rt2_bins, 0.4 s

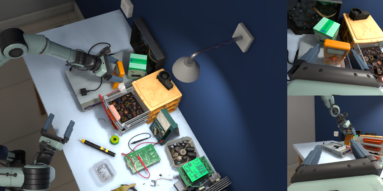R 329 100 101, 41 87 26, 85 -47 24, 94. L 583 322 147, 78 11 -61, 14 -99 0, 94. Camera 426 -664 1654, 15 49 -86, 99 -10 12

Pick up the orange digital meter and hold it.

0 128 128 128 128 128 128 0 133 128 124 128 128 128 0
